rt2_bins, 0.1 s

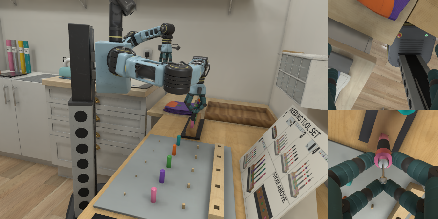R 420 -192 146, 0 0 -100, 100 -8 0, 14, tips 18 -15 130, 19 15 130, -19 7 127, -19 -7 127. L 363 268 299, 0 0 -100, 0 -100 0, 112, tips 19 66 131, 19 -66 131, -19 -66 131, -19 66 131. Base. Camera 39 -1192 466, 22 93 -29, 98 -21 6

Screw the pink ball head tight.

0 126 130 128 128 128 86 255 128 128 128 128 128 128 128 128 128 128 128 128 128 128 128 128 128 128 0 128 128 128 128 128 128 128 128 128 128 128 128 128 128 128
